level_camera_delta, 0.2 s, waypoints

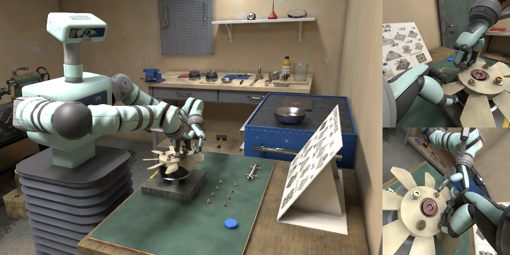R -45 449 1002, 0 100 0, 55 0 83, 0, tips 15 30 90, 15 48 92, 5 37 58. L -22 463 1073, -46 76 -45, -70 0 71, 20, tips 13 -17 105, 12 -62 106, 5 -36 62. Base. Camera 583, -1 32 95, 100 4 0

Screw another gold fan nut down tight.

R500501499500526500501t503516490i504484489m500500498 L500500500500500500497t500499500i500502500m500500499 B500500500
